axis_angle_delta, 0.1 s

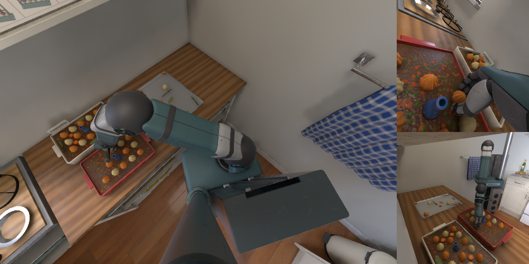R 293 592 56, -1 2 -100, 41 91 1, 39, tips 15 20 124, 22 74 125, 4 74 125. Base. Camera -6 160 790, 35 -9 -93, -25 -97 0

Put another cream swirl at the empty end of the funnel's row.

position: 0.7 -0.7 3.3; rotation: -0.01 0.00 -1.00 1.0; gripper: 4.0; thumb: 0.0 0.0 0.0; index: 0.0 0.0 0.0; middle: 0.0 0.0 0.0
base: 0.0 0.0 0.0
